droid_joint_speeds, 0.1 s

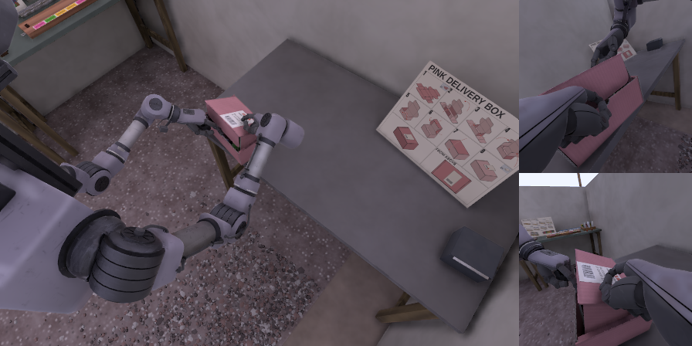R joints 30 5 82 54 -89 -8, 575 -126 928, -31 57 -76, 87 50 2, 0, tips 33 78 95, 26 110 121, 5 40 64, -11 38 58, -27 36 54. L joints 20 1 73 -131 71 129, 540 35 867, -5 -34 -94, -66 72 -23, 0, tips 33 -78 95, 26 -107 122, 5 -40 64, -11 -37 59, -27 -36 55. Torso joints 482. Base. Camera 63 -496 1810, 39 26 -88, 45 -89 -6

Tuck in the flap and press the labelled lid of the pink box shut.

[-0.02, 0.00, -0.01, 0.00, 0.02, -0.02, 1.00, 0.000, 0.000, 0.000, 0.000, 0.000, 0.000, 0.000, 0.000, 0.000, 0.000, 0.000, 0.000, 0.000, 0.000, 0.000, -0.02, 0.06, -0.05, 0.36, -0.07, -0.20, 1.00, 0.000, 0.000, 0.000, 0.005, -0.010, -0.003, 0.000, 0.000, 0.000, 0.000, 0.000, 0.000, 0.000, 0.000, 0.000, 0.000, 0.000, 0.000, 0.00]
